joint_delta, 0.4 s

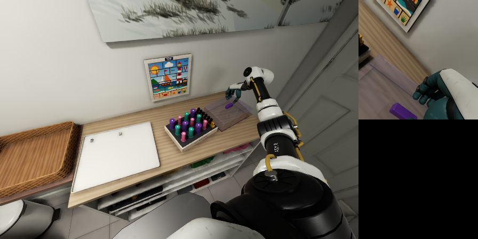R joints 36 57 58 65 -74 -34, 477 -650 141, 0 0 -100, 99 10 0, 31, tips 15 24 124, 21 70 125, 4 69 126, -12 70 122, -28 73 109. Torso joints 398. Base. Head -29 46. Camera 68 -46 640, 60 -33 -73, -48 -88 0

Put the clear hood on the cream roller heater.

R490499505501508504499t500500500i500499500m500500500r500500500 B500500500
